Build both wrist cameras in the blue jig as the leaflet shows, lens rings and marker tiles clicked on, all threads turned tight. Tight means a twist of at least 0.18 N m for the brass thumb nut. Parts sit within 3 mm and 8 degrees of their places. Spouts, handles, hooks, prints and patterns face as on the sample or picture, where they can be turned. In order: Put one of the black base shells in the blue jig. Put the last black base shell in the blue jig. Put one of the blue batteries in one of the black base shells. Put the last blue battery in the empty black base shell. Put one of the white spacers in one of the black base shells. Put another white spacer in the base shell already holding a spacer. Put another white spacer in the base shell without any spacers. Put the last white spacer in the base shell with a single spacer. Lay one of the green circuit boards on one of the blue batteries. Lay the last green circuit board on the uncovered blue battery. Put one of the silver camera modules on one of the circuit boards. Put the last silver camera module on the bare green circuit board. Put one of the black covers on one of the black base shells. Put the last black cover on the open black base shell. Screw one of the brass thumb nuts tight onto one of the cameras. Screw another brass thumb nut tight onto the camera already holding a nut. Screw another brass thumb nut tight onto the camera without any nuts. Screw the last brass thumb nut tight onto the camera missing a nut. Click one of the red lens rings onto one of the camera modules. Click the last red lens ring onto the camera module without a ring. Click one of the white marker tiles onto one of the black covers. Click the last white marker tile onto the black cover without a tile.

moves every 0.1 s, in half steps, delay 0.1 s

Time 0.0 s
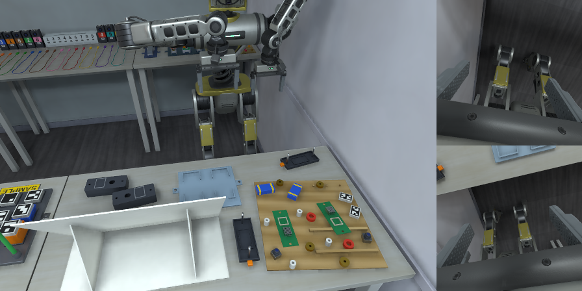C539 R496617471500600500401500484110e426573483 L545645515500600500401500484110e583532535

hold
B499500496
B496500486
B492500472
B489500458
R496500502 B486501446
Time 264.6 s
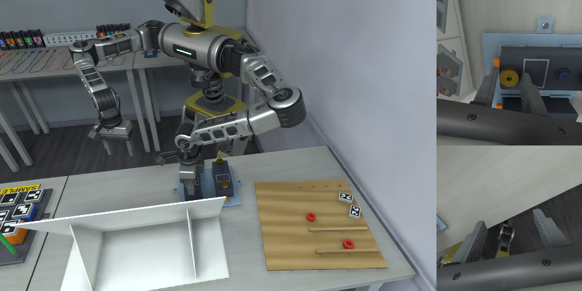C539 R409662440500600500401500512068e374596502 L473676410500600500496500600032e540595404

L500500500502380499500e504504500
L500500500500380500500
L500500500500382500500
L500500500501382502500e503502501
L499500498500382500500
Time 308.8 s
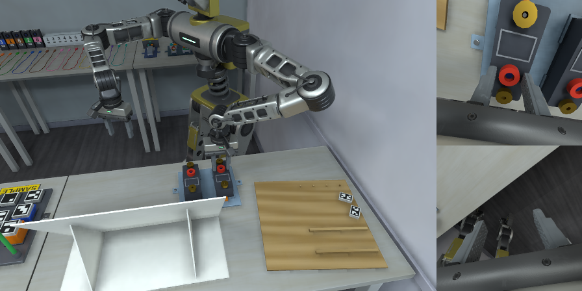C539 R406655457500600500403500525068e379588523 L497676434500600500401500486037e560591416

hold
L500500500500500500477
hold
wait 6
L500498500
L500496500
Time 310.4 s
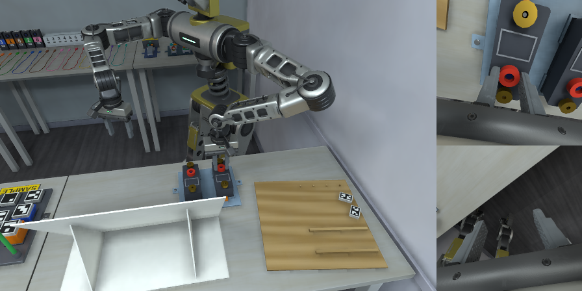C539 R406655457500600500403500525068e379588523 L497675434500600501401500486028e561591417

hold
L500502500
L500506500
hold
L500502500500500500510
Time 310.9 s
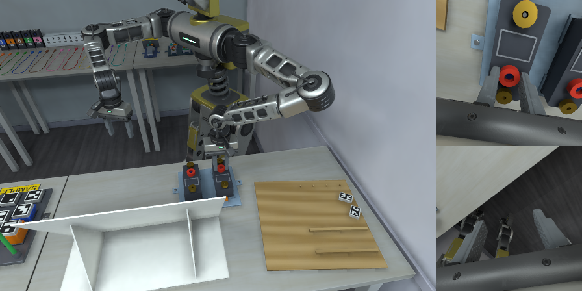C539 R406655457500600500403500525068e379588523 L497676434500600500401500486028e561591417

L500502500500500500509
hold
hold
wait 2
L500496500
L500486500
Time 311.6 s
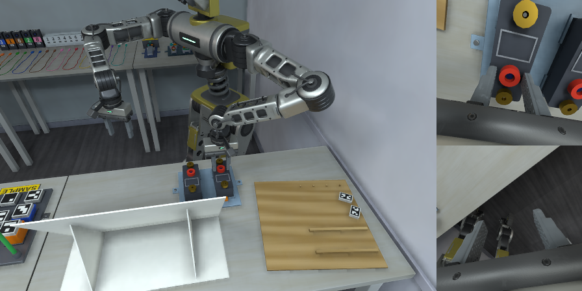C539 R406655457500600500403500525068e379588523 L497676434500600500401500486037e560591416

L504476500502500499515
L520470495502502499500
L539472489504506498500
L572484482507512496500
L599496475511516495500
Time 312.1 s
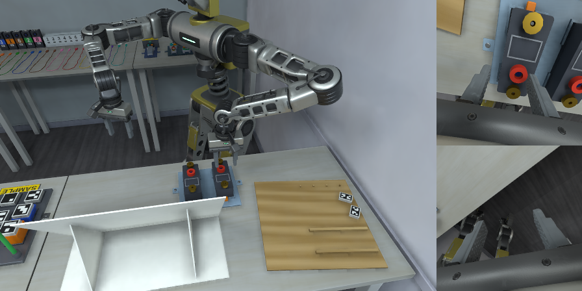C539 R406655457500600500403500525068e379588523 L503670432501600503401501490052e568589422

L615506471513518496500e579486599
L619510470513518496500e563488594
L623512468513520496500e547486584
L623512468513520496500e530486565
L623512468513520496500e519484547
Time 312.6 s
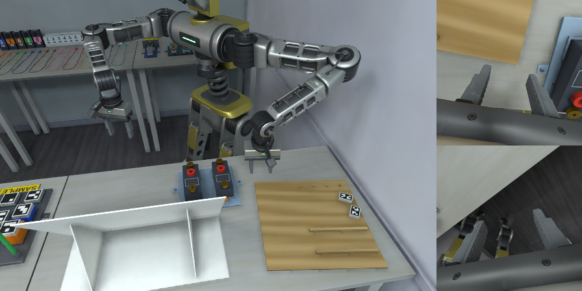C539 R406655457500600500403500525068e379588523 L535672424506599514400505506052e587586447

L623510468513520496500e512486532
L623510468514520497500e509488522
L623510468514520497500e502496508
L621512469514520497500e498496496
L621512469515520499500e496506487
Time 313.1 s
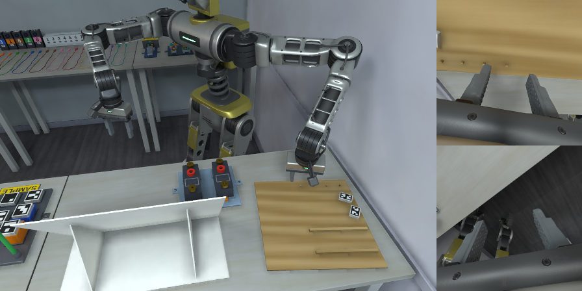C539 R406655457500600500403500525068e379588523 L568675416512596526403505524052e590582455

L620510467515520499500e492510475
L616512469513520500500
L597516474511516499500
L575518480508512498500
L545520487506508499500
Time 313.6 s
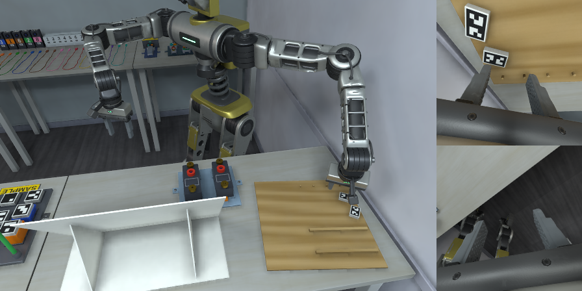C539 R406655457500600500403500525068e379588523 L597678408516592536408501539052e587585448

L519518493
L505512497
hold
hold
hold
L501506502
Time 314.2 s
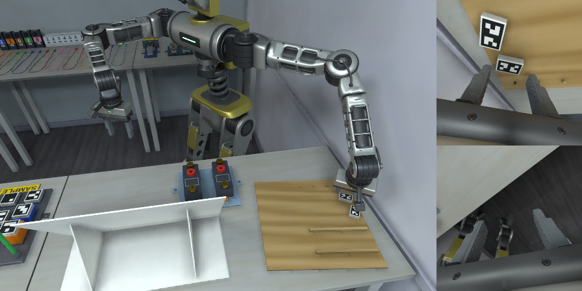C539 R406655457500600500403500525068e379588523 L602681407517591537409500542052e585588444

L503514505
L504524509
L504528509
L504524507
L503516505
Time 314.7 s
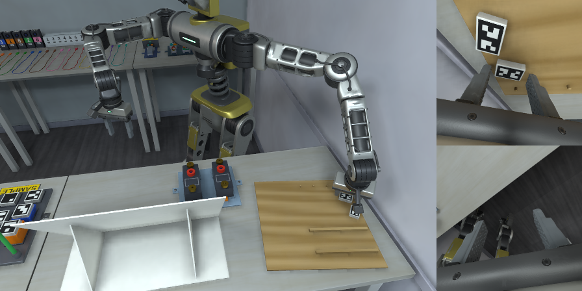C539 R406655457500600500403500525068e379588523 L602686409517591537409500541052e584589442

L502508504
L501502502500500500476
hold
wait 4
L500498500
L498492501
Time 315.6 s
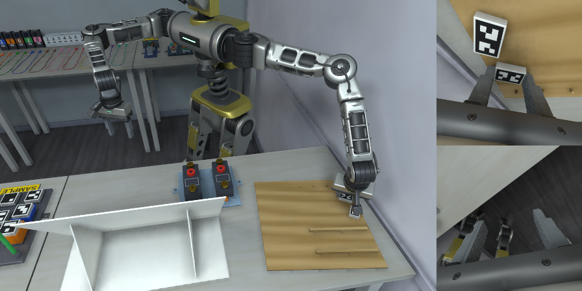C539 R406655457500600500403500525068e379588523 L603688409517591537409500541040e584590442

L496482500
L477470503500496500500
L454464507500492500500
L423466512498488501500
L397472513498484501500e509490518
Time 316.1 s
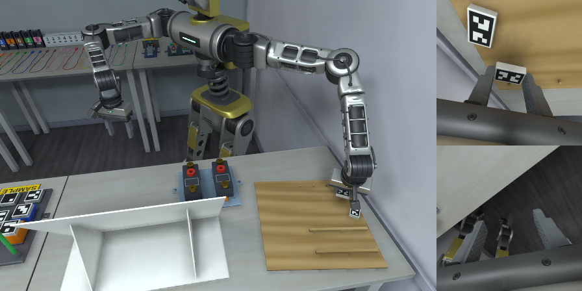C539 R406655457500600500403500525068e379588523 L598682410516591537408500539040e586586445

L385478515500482500500
L378484516498480501500
L377484519499480503500
L379484518501480502500
L378484516501480502500e487510475
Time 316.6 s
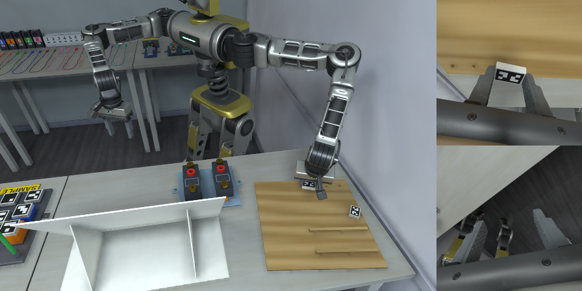C539 R406655457500600500403500525068e379588523 L567676414510592538403501523040e587584447

L377484517501480502500e486516471
L378482516501480502500
L378482516500480500500
L379484518502480499500
L379484518503480501500
